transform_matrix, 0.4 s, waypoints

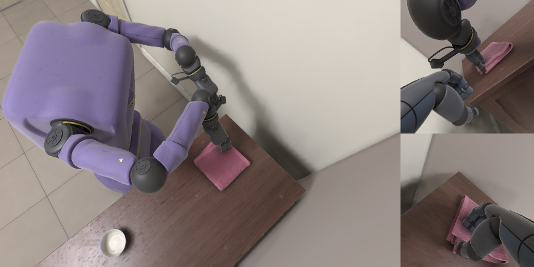R 621 -213 29, -1 -1 -100, 47 -88 0, 32, tips 17 17 105, 26 64 106, 7 64 106. L 587 -63 66, 12 -13 -98, -70 70 -17, 27, tips 17 -19 106, 26 -61 107, 7 -61 107. Camera 564 -497 776, -2 40 -92, 100 -3 -4
right matrix: 0.882 0.471 -0.009 0.621 0.471 -0.882 -0.005 -0.213 -0.010 0.000 -1.000 0.029; gripper: 0.032; thumb: 0.017 0.017 0.105; index: 0.026 0.064 0.106; middle: 0.007 0.064 0.106
left matrix: -0.707 -0.697 0.119 0.587 -0.708 0.695 -0.125 -0.063 0.005 -0.173 -0.985 0.066; gripper: 0.027; thumb: 0.017 -0.019 0.106; index: 0.026 -0.061 0.107; middle: 0.007 -0.061 0.107

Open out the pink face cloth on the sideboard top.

right matrix: 0.882 0.471 -0.009 0.623 0.471 -0.882 -0.004 -0.216 -0.010 -0.001 -1.000 0.029; gripper: 0.017; thumb: 0.018 0.028 0.104; index: 0.026 0.057 0.105; middle: 0.007 0.060 0.106
left matrix: -0.699 -0.705 0.120 0.587 -0.715 0.688 -0.123 -0.063 0.004 -0.172 -0.985 0.066; gripper: 0.026; thumb: 0.017 -0.018 0.106; index: 0.026 -0.062 0.107; middle: 0.007 -0.062 0.107
